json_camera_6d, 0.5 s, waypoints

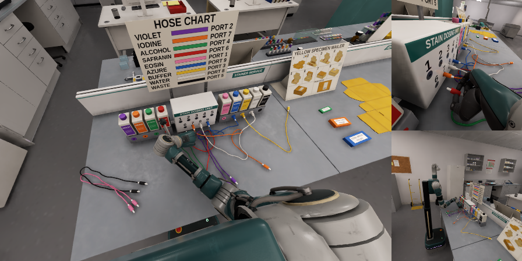R -45 33 778, -5 8 100, 96 -28 7, 2, tips 18 35 106, 18 59 107, 6 45 63, -10 43 56, -22 42 51. Base. Head -15 56. Camera 1513, 0 -56 -83
{"arm": {"position": [-0.045, 0.033, 0.778], "rotation": [-0.288, -0.955, 0.063, 0.956, -0.284, 0.069], "gripper": 0.002, "thumb": [0.018, 0.035, 0.106], "index": [0.018, 0.059, 0.107], "middle": [0.006, 0.045, 0.063], "ring": [-0.010, 0.043, 0.056], "little": [-0.022, 0.042, 0.051]}, "base": [0.000, 0.000, 0.000], "head": [-0.262, 0.978]}

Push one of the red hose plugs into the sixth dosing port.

{"arm": {"position": [-0.049, 0.014, 0.793], "rotation": [-0.277, -0.959, 0.062, 0.960, -0.274, 0.050], "gripper": 0.000, "thumb": [0.020, 0.043, 0.103], "index": [0.020, 0.052, 0.103], "middle": [0.006, 0.045, 0.062], "ring": [-0.010, 0.043, 0.055], "little": [-0.022, 0.042, 0.051]}, "base": [0.000, 0.000, 0.000], "head": [-0.262, 0.978]}
